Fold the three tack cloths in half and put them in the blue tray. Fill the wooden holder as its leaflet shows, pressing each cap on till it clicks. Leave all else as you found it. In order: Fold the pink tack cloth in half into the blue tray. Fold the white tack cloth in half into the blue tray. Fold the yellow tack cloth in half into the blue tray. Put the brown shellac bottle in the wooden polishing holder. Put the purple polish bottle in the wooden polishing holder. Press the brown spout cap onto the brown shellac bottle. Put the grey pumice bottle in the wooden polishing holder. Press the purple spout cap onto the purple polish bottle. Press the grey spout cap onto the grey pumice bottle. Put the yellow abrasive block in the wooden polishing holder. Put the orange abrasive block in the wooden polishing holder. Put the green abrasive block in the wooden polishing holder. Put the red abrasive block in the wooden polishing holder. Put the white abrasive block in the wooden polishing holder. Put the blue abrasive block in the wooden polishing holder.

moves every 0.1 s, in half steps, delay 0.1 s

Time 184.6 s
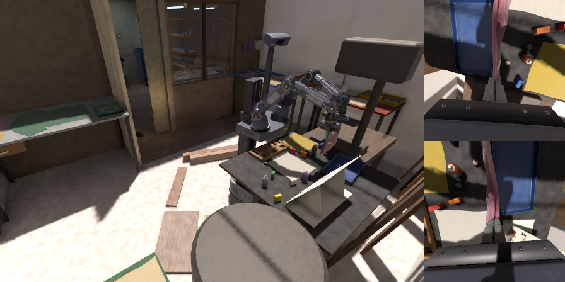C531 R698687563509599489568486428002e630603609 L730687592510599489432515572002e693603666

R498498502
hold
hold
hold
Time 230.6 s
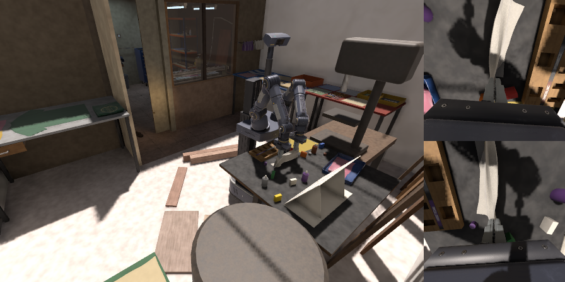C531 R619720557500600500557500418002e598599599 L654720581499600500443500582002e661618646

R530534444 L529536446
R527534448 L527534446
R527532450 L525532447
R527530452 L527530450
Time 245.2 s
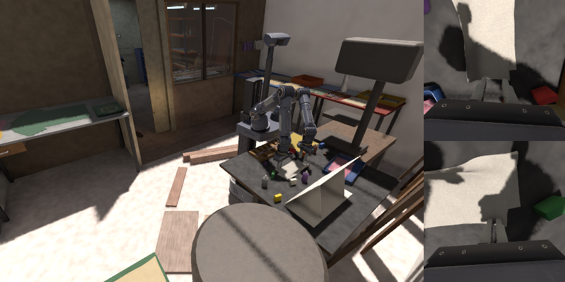C531 R619740554499600500420499440007e619611590 L667733573500600500455500589035e668630638

R508494506 L502498500
R508494506500502500531 L502498500500500500505
R506494504500502500500 L502500500
R506494504500504500509 L502500500500500500505
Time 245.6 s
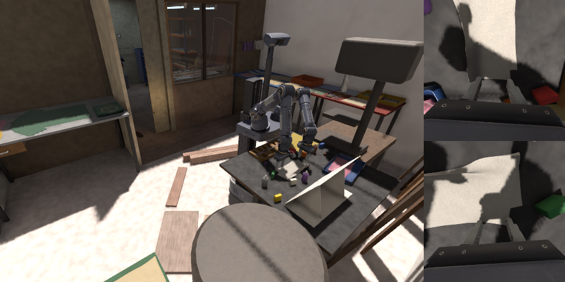C531 R620739555499600500419499441053e619610591 L667733573500600500455500589054e668630638

R508496504
R508496506500502500500
L500498502
hold
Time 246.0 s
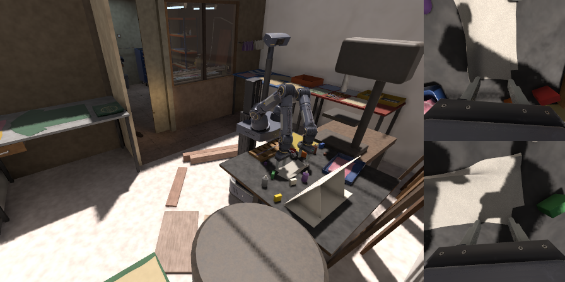C531 R622738556499600500418500443060e620610592 L667733572500600500455500589059e668631638

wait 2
R500504500
R500512498
R498516498
R498514498
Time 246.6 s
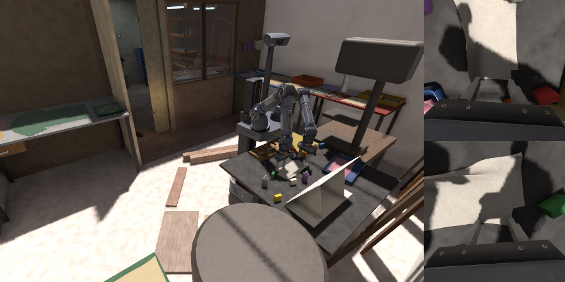C531 R622740555499600500418500443060e621612591 L667733572500600500455500589059e668631638

R500508500
hold
R500504500498502500500
hold
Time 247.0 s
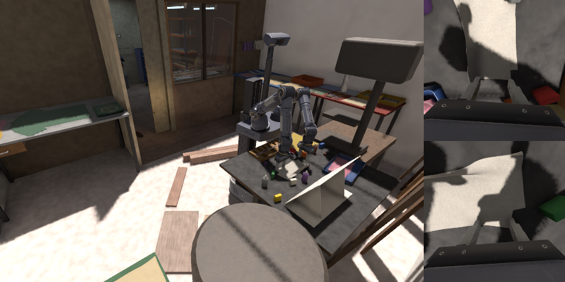C531 R621741555500600500418500442060e620612590 L667733573500600500455500589059e668631638

hold
R500504502498500502490
R500504502500500502490
R500504502500500502490
hold
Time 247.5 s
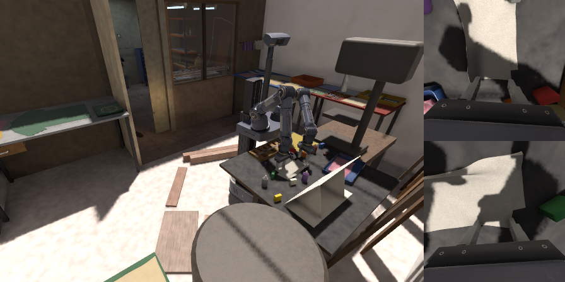C531 R621741555500600501418501443060e620612590 L667733572500600500455500589059e668631638

hold
R498504502498502502497
hold
hold
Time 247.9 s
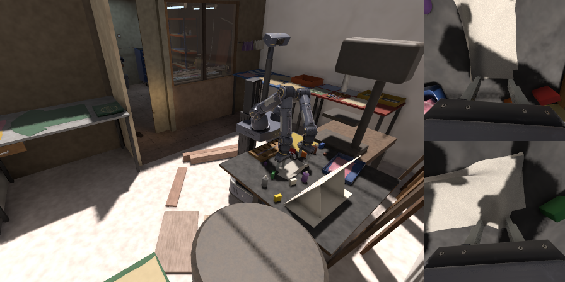C531 R622741555500600500418500443048e620612590 L667733572500600500455500589059e668631638

R498504502500500502490
R498504502500500502490
R498504502500500502496
hold
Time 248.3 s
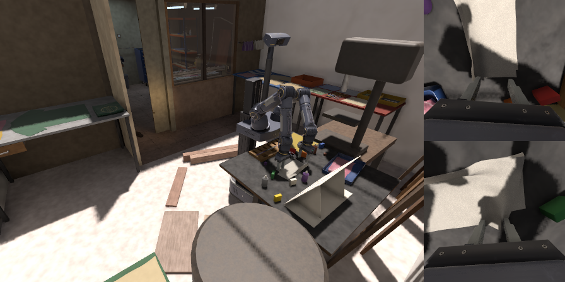C531 R622741555500600500418501443039e620612590 L667733572500600500455500589059e668631638

hold
hold
hold
hold
R498504502498502502490
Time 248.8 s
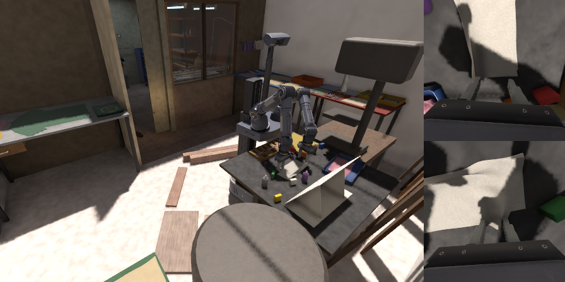C531 R622741555500600500418501443036e620612590 L667733572500600500455500589059e668631638

R498504502498502502490
R496504502500500502497
hold
hold
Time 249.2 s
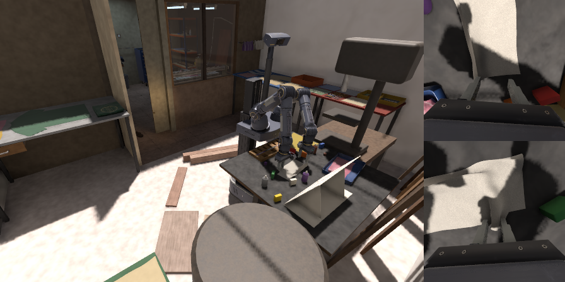C531 R622741555500600500418500443026e620612590 L667733572500600500455500589059e668631638

hold
hold
hold
R498504502498502502490
R498504502498502502490
